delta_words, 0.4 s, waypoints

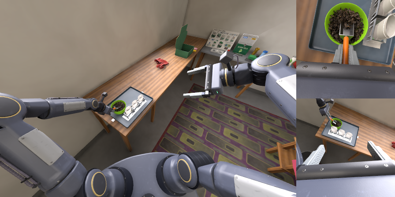R 185 284 336, -69 59 42, 27 -33 91, 110. L -269 638 429, 22 88 42, 89 0 -46, 13. Base. Camera 719, 1 76 65, 100 -2 0

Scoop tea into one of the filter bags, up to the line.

R right 0 tipaway 0 L right 1 down 16 away 4 tipaway 13 tipright 7 close 13 B500500500
